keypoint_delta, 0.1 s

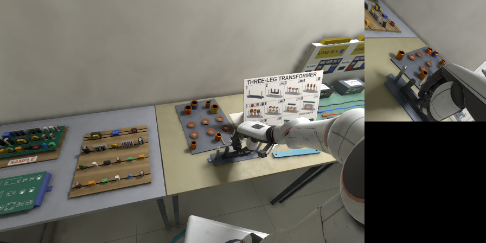R 268 645 434, -2 100 3, -48 -4 88, 5, tips 20 53 175, 34 80 177, 9 78 177, -14 61 80, -31 60 72. Base. Camera 711, 0 73 68, 100 0 0

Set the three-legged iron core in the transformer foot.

R500503500498501505502501497t501530487i494479490m498485492r500500500l501499501
